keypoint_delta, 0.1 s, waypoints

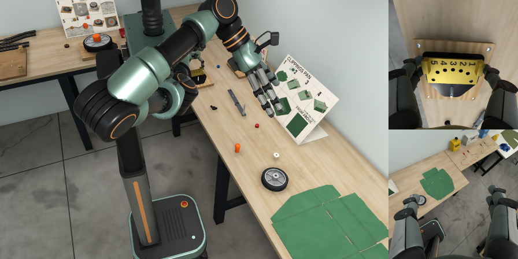R 193 462 574, 61 73 -30, -23 -19 -95, 126, tips 0 -75 146, 12 74 147, -12 74 147. L -9 1119 1640, 0 100 -1, 93 1 37, 110, tips 0 64 146, 12 -63 147, -12 -63 147. Base. Camera 2032, 0 71 70, 100 0 0

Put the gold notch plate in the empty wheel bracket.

R499500500501500500500500499 L500509500486501494515501505t500472502i500522502m500522502 B500499500
